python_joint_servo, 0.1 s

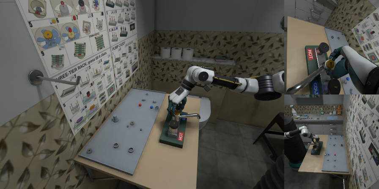R joints 14 34 93 53 -74 -32, 489 -371 126, 0 -1 -100, 83 55 -1, 35, tips 15 22 124, 24 72 126, 7 72 125, -10 41 66, -22 39 59. Torso joints 412. Base. Camera 603 241 638, 10 -83 -55, -100 -9 -3
arm.servo_j([0.237, 0.600, 1.622, 0.929, -1.289, -0.561])
arm.gripper.move(0.035)
arm.move_thumb(0.015, 0.022, 0.124)
arm.move_index(0.024, 0.072, 0.126)
arm.move_middle(0.007, 0.072, 0.125)
arm.move_ring(-0.010, 0.041, 0.066)
arm.move_little(-0.022, 0.039, 0.059)
torso.move(0.412)
base.move(0.000, 0.000, 0.000)

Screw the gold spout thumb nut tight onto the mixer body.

arm.servo_j([0.407, 0.593, 1.406, 1.124, -1.518, -1.047])
arm.move_little(-0.021, 0.039, 0.059)
